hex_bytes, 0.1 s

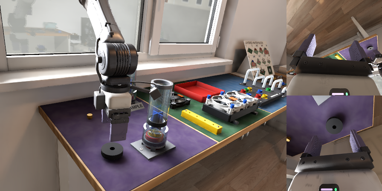R -49 271 468, 0 100 0, 38 0 -93, 81. L 364 77 195, 0 100 0, -100 0 10, 94. Base. Camera 360, 4 36 93, 99 -10 0

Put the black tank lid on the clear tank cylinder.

8017FC8488068027EB248800800800800800800000800800800
